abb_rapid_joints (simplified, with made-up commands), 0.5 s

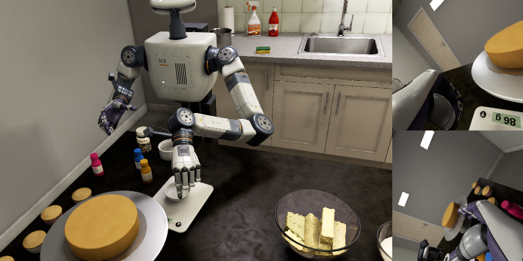R joints 17 27 -32 142 -4 -58 136, 494 -49 222, 52 85 10, 85 -50 -19, 96, tips 15 -12 123, 21 106 124, 4 106 125, -13 107 122, -28 104 102. L joints 52 33 -42 99 5 -87 65, 695 263 119, 40 9 -91, -79 -48 -39, 0, tips 23 -46 81, 17 -51 125, 6 -43 75, -10 -40 67, -23 -38 61. Torso joints 699. Camera 1301 602 749, -78 -35 -52, -36 93 -8
T_ROB_R: MoveAbsJ [17.4,26.8,-32.3,141.7,-4.4,-58.0,136.1], v10, fine, tool0;
T_ROB_R: g_MoveTo 96.0;
T_ROB_R: Set_thumb [14.9,-12.0,123.1];
T_ROB_R: Set_index [21.1,105.6,124.2];
T_ROB_R: Set_middle [3.9,106.3,125.3];
T_ROB_R: Set_ring [-12.6,106.7,121.6];
T_ROB_R: Set_little [-28.1,104.4,102.2];
T_ROB_L: MoveAbsJ [52.3,33.4,-41.8,98.9,5.4,-87.0,65.2], v10, fine, tool0;
T_ROB_L: g_MoveTo 0.0;
T_ROB_L: Set_thumb [22.8,-45.9,81.1];
T_ROB_L: Set_index [16.9,-51.3,125.4];
T_ROB_L: Set_middle [6.2,-43.5,74.9];
T_ROB_L: Set_ring [-10.1,-40.0,67.5];
T_ROB_L: Set_little [-23.2,-38.4,61.1];
Set_torso [698.6];

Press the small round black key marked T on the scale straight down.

T_ROB_R: MoveAbsJ [17.2,26.9,-32.3,141.7,-4.5,-57.8,136.1], v10, fine, tool0;
T_ROB_L: MoveAbsJ [50.2,32.3,-44.1,94.2,2.7,-81.5,68.0], v100, fine, tool0;
T_ROB_L: Set_thumb [20.7,-44.4,80.6];
T_ROB_L: Set_index [16.9,-47.3,124.4];
T_ROB_L: Set_middle [6.0,-43.5,73.9];
T_ROB_L: Set_ring [-10.2,-40.2,66.1];
T_ROB_L: Set_little [-22.7,-39.1,59.4];
Set_torso [699.7];
